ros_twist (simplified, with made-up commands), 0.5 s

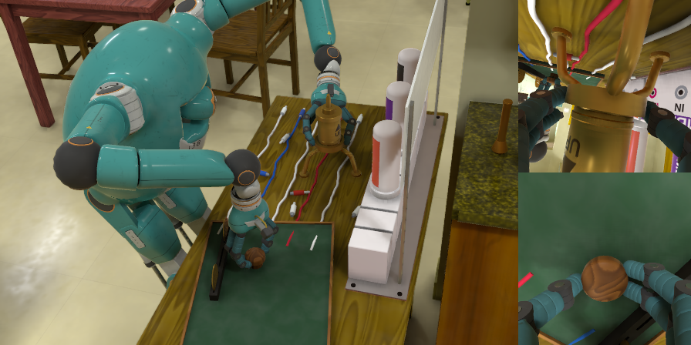R 445 -365 39, 1 0 -100, -55 -83 -1, 35, tips 0 -27 145, 12 25 146, -12 24 147. L 497 20 84, 27 -85 -45, 92 36 -14, 71, tips 0 42 147, 12 -40 149, -12 -51 147. Base. Camera 901 -1252 1046, -34 71 -62, 93 37 -9

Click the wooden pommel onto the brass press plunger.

right_twist: {linear: {x: 0.004, y: 0.035, z: 0.054}, angular: {x: 0.00, y: 0.00, z: 0.23}}
right_gripper: {position: 0.019}
right_thumb: {thumb_x: 0.000, thumb_y: 0.012, thumb_z: -0.006}
right_index: {index_x: 0.000, index_y: -0.011, index_z: -0.003}
right_middle: {middle_x: 0.000, middle_y: -0.011, middle_z: -0.003}
left_twist: {linear: {x: 0.000, y: 0.000, z: 0.000}, angular: {x: 0.00, y: 0.00, z: 0.00}}
left_gripper: {position: 0.056}
left_thumb: {thumb_x: 0.000, thumb_y: 0.000, thumb_z: 0.000}
left_index: {index_x: 0.000, index_y: 0.000, index_z: 0.000}
left_middle: {middle_x: 0.000, middle_y: 0.000, middle_z: 0.000}
cmd_vel: {linear: {x: 0.000, y: 0.000}, angular: {z: 0.000}}
